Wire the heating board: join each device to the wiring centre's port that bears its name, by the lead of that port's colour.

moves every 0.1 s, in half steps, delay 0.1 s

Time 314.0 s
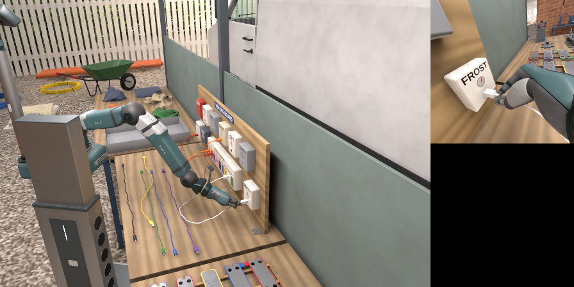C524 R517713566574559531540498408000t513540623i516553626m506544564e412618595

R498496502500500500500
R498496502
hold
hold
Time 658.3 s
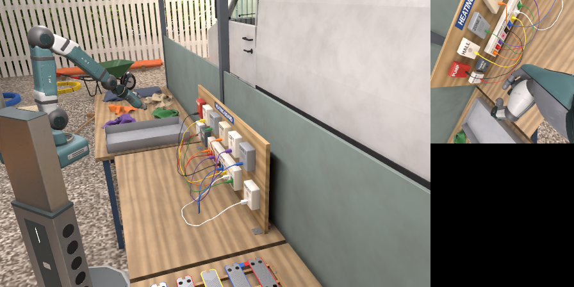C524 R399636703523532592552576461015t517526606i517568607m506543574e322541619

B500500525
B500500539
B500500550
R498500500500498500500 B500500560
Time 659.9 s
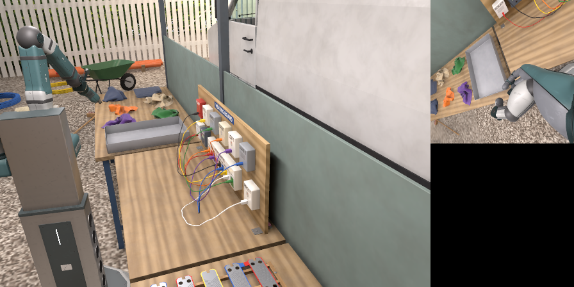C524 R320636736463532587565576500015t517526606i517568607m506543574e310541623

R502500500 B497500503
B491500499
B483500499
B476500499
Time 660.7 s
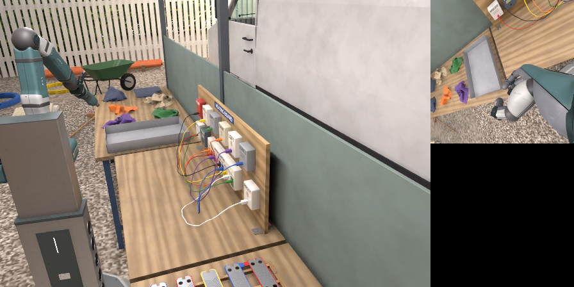C524 R323636717462532587565576501015t517526606i517568607m506543574e313541604

B443500500
B439500499
B435500499
B431500499
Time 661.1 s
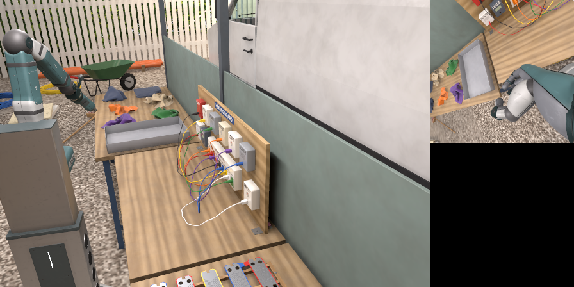C524 R327636695462532587565576501015t517526606i517568607m506543574e316541586

B428500500
B427500500
B427500500
B427500499
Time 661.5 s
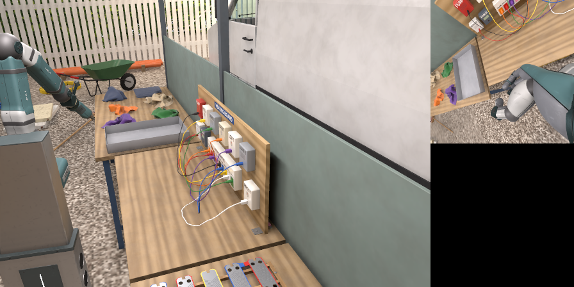C524 R333636661462532587565576500015t517526606i517568607m506543574e323541548

B427500499
B428500499
B431500500
B434500500
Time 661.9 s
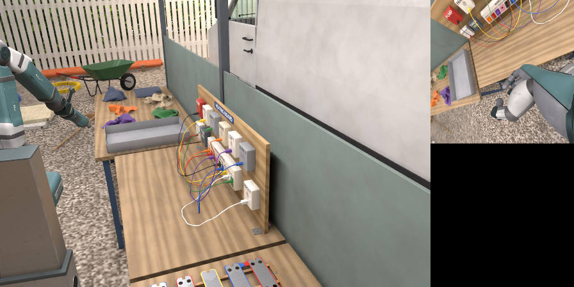C524 R338636635462532587565576500015t517526606i517568607m506543574e327541526

R500500502500500500500 B438500500
B443500499
B448500499
B454500500
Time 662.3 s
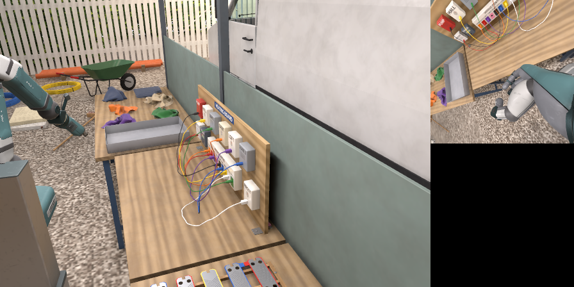C524 R342636607463532587565576500015t517526606i517568607m506543574e332541494

B460500500
B468500500
B474500500
B482500500
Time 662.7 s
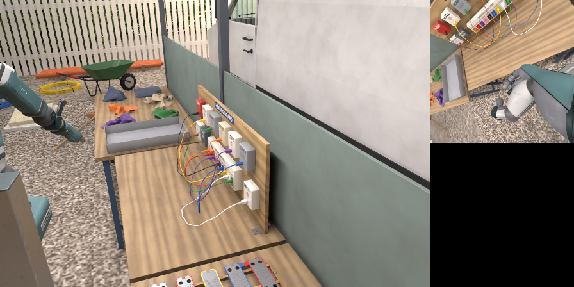C524 R345636592463532587565576500015t517526606i517568607m506543574e334541480

B490500500
B497500499
B500500493
B500500484
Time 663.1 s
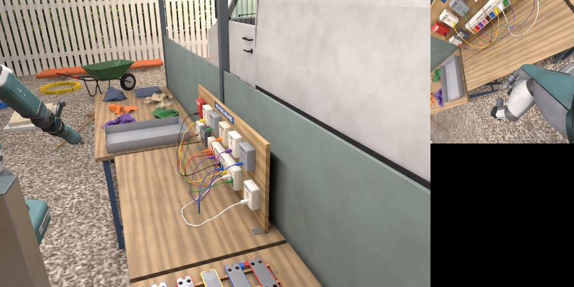C524 R346636590463532587565576500015t517526606i517568607m506543574e335541477

B500500474
R502500498 B500500466
R502500500 B500500457
B500500449
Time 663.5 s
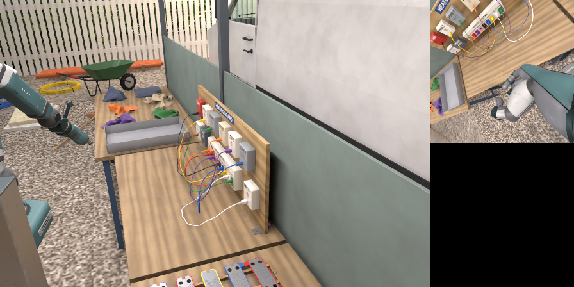C524 R357636589470532590565576495015t517526606i517568607m506543574e336541477

B500500442
R502500498 B500500436
B500500430
B500500425
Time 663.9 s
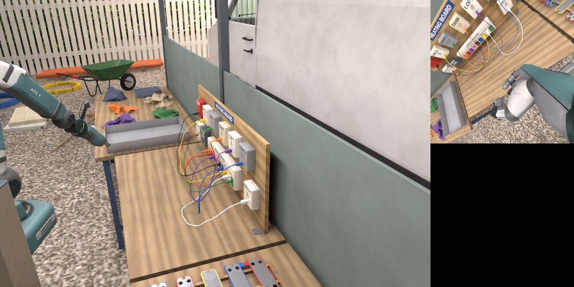C524 R380636583487532594563576483015t517526606i517568607m506543574e340541477

B500500421
B500500418
B500500417
B500500416
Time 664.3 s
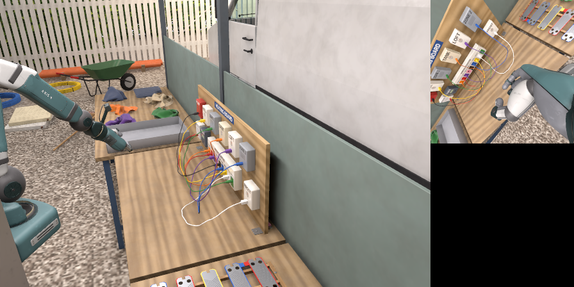C524 R412636567512532594556576467015t517526606i517568607m506543574e345541475

R502500498 B500500416
B500500418
B500500421
B500500425
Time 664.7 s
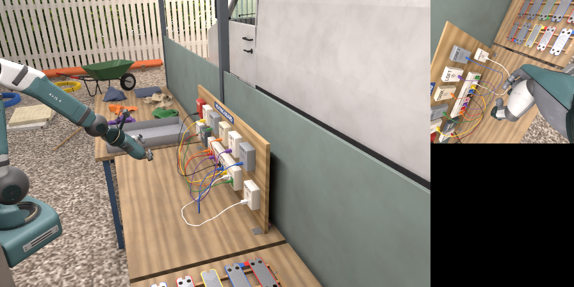C524 R434636549532532589548576456015t517526606i517568607m506543574e349541473

R500500500 B500500429
B500500435
B500500442
B500500449
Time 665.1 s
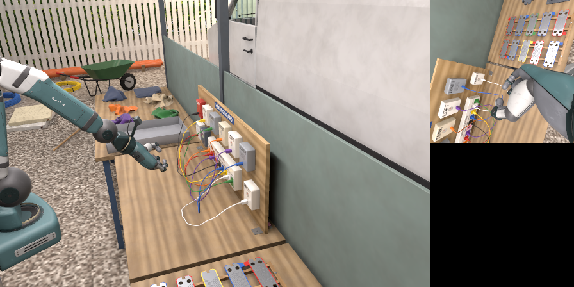C524 R450636527549532581538576447015t517526606i517568607m506543574e352541470

R500498500 B500500457
B500500465
R500500500 B500500474
B500500483
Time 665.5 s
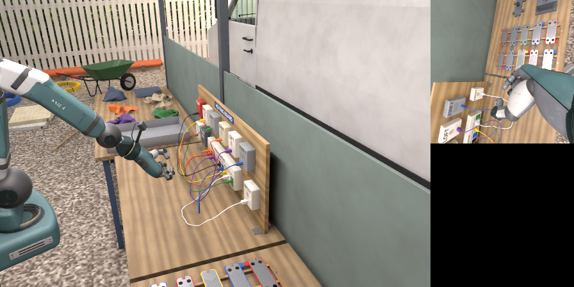C524 R458636513558532575532576443015t517526606i517568607m506543574e354541468

R498500502
hold
hold
hold
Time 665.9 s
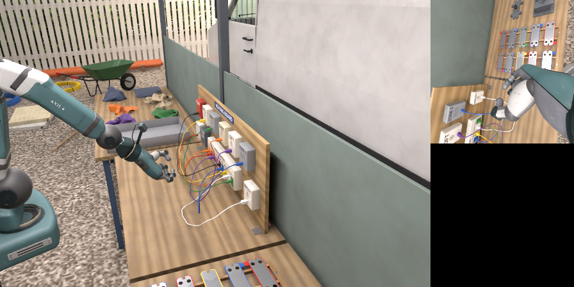C524 R459636511560532574531576443015t517526606i517568607m506543574e354541468

hold
R500502500
R500508500e500508500
R500516500e500516500
R500524500e498526500
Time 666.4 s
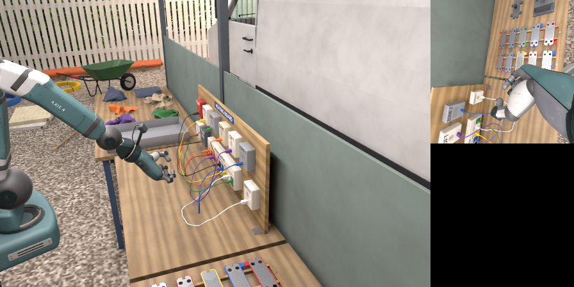C524 R459638511560532574531576443015t517526606i517568607m506543574e354543468

R500532500e498534500
R500542500e500542500
R500550500e504544501
R500554500e507544504
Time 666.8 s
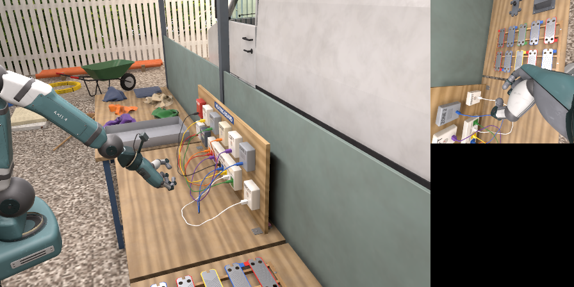C524 R459645511560532574531576443015t517526606i517568607m506543574e354549468

R500550500e506544501
R500544500e500542500
R500542500e498542500
R500542500e498542500
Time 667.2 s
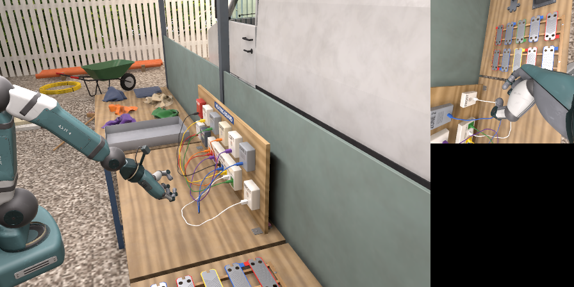C524 R459656511560532574531576443015t517526606i517568607m506543574e355558468

R500542500e500542500
R500540500e500542500
R500540498e498542500
R500542498e500542500
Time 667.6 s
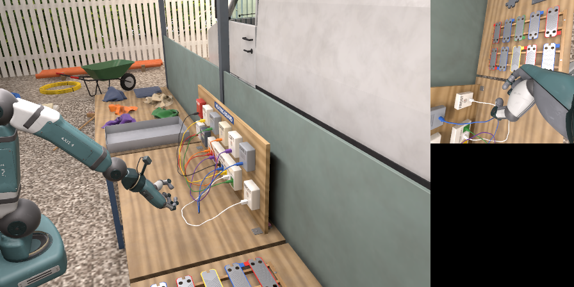C524 R459666511560532574531576443015t517526606i517568607m506543574e355569468

R500540500e500542500
R500540500e498542500
R500542500e500542500
R500542500e500542500
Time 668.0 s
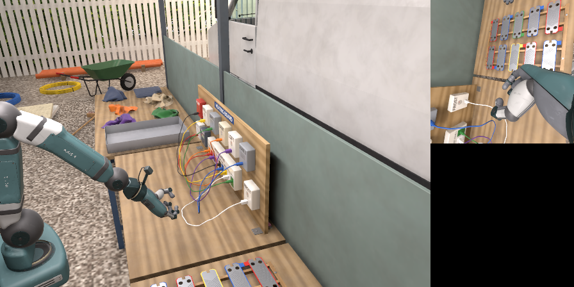C524 R459675511560532574531576443015t517526606i517568607m506543574e355578468

R500542500e500542500
R500542500e500542500
R500542500e500542500
R500542500e500542500
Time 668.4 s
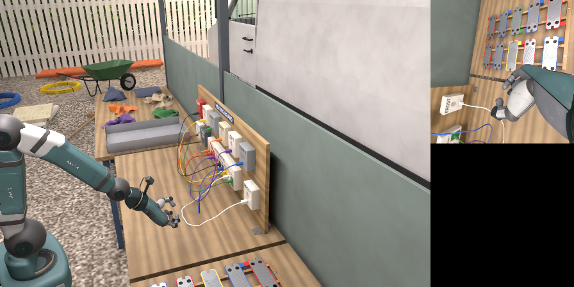C524 R459684511560532574531576443015t517526606i517568607m506543574e355587468

R500542500e500542500
R500542500e500542500
R500542500e498542500
R500542500e498542500
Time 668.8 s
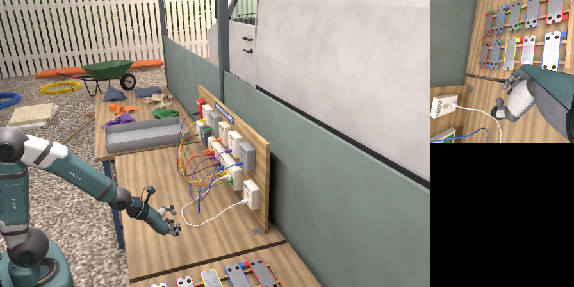C524 R459693511560532574531576443015t517526606i517568607m506543574e355596468

R500542500e498542500
R500540500e498542500
R500534500e494542499
R500526498e489540496
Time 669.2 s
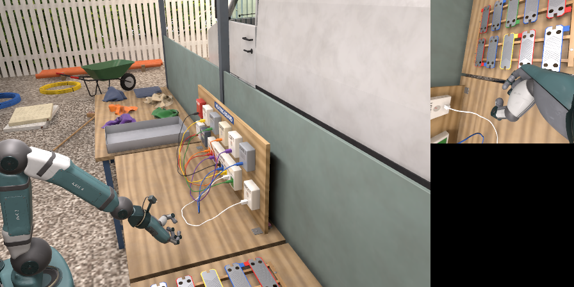C524 R459700511560532574531576443015t517526606i517568607m506543574e355603468

R500518498e493528496
R500510500
hold
hold
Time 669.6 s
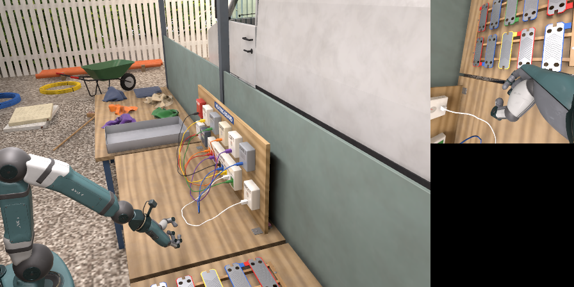C524 R459703511560532574531576443015t517526606i517568607m506543574e353609467

hold
Rt501500502i501497501m499495501
Rt506491510i504491503m499498506
Rt506490510m499499507
Rt505483509i503491503m500500508
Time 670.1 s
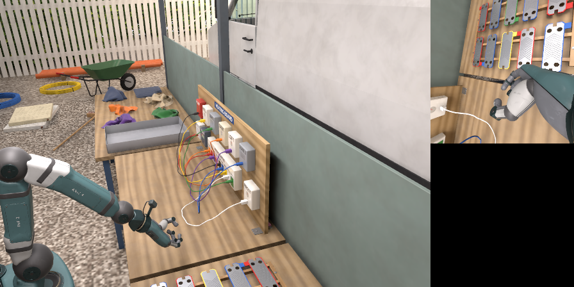C524 R459703511560532574531576443015t520522612i520563610m506540577e354609468

Rt506480506i501491502m500499507
Rt506479504i500491501m500499506
Rt506480502i499491501m500499506
Rt506480499i499491500m500499506
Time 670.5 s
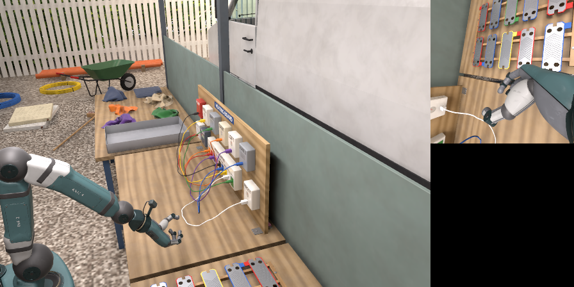C524 R459704511560532574531576443032t527499620i521552612m505540586e354609468

Rt506481497i499491500m500499506
Rt506484496i499490499m500499506
Rt507488495i499493500m500500506
Rt509491495i500497502m500500506
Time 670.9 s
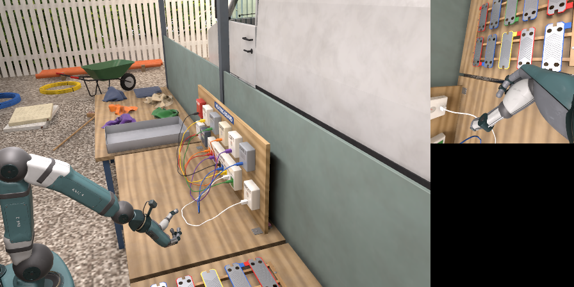C524 R459704511560532574531576443047t534477617i520541612m505539594e354609468

Rt509493495i500502504m500500506
Rt509494495i501504505m500501506
Rt512497495i500504505m500501506
R502502498t514499494i500504503m500501506
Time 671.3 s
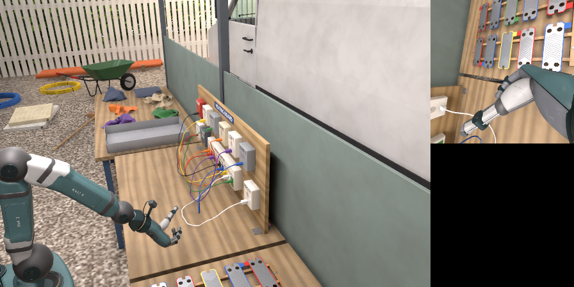C524 R459704511560532574531576443057t547469611i521543618m506539602e354609468

Rt517499493m500501506
Rt516500492m500502506
Rt513499493m500502506
Rt514497489m499502506
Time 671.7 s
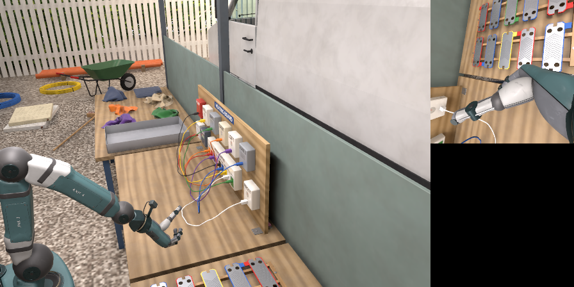C524 R459704511560532574531576442055t565473606i521545619m506541609e354609468

R519504506497496493500t513499490
R554512516494490480500t515499487
R583520524489486473500t515501487
R589522525488484471500t514503487
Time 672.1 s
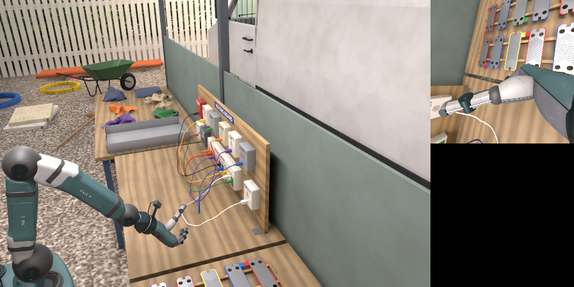C524 R469706514558528576542569442055t585474592i521546619m505543614e365610472

R585522524488486469500t514504487
R583522524487486466500t512503486
R583522524486488468500t509503489
R579522523486488470500t509502486
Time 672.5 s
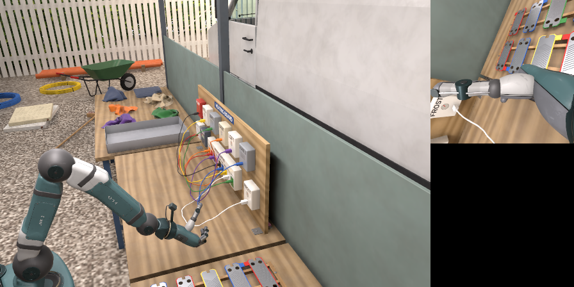C524 R486710520556523579562552441049t601480577i521546619m505543614e384617478

R575522522486490470500t509504487
R573524522486492470500t508504489
R571524521486492470500t507505488
R567524520486492470500t507504485
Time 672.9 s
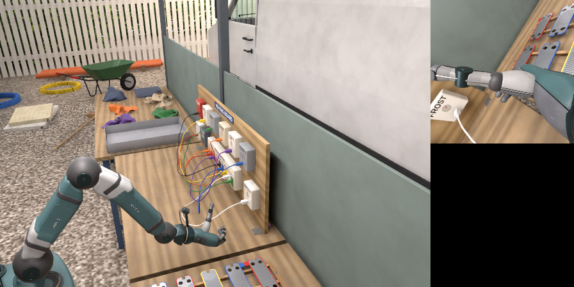C524 R502715525555520581575531442039t611490566i521546619m505543614e400628483

R565524520487494475500t506502483
R563524520490496479500t505504485
R561522519493498484500t505506483
R560522517t504507484
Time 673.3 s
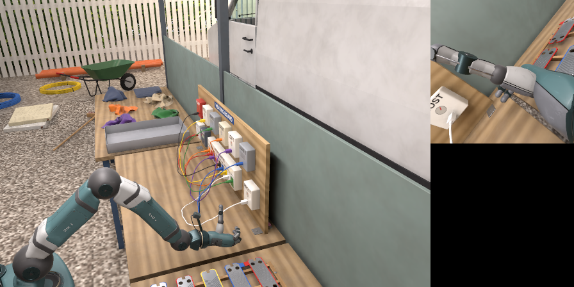C524 R514719529555518582580515443036t618493548i521546619m505543614e409637486

R556524516t503506487
R554524516t502504491
R552524517
R550522517500500500500
